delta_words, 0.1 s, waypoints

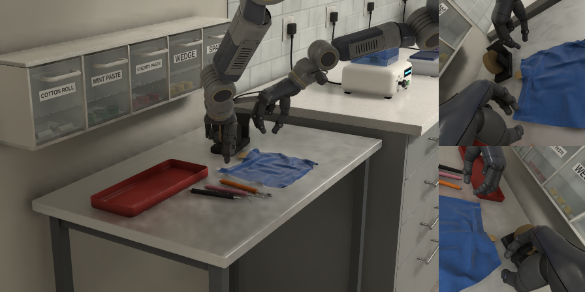R 128 513 1706, -15 99 3, -98 -14 -16, 17, tips 15 31 124, 24 62 125, 6 63 125, -10 40 66, -21 39 60. L 17 523 1525, 0 100 5, -6 5 -100, 24, tips 15 -27 124, 24 -66 125, 6 -67 125, -10 -41 65, -22 -40 59. Base. Camera 1443, 0 31 95, 100 1 0

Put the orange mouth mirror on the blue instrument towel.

R right 84 up 8 away 6 tipaway 1 ccw 23 tipright 1 open 1t500499500i500500500m500501500r500500500l500500500 L right 24 down 4 near 74 tipnear 2 cw 31 open 1t500500500i499499500m500499500r500500501l501501501 B500500500
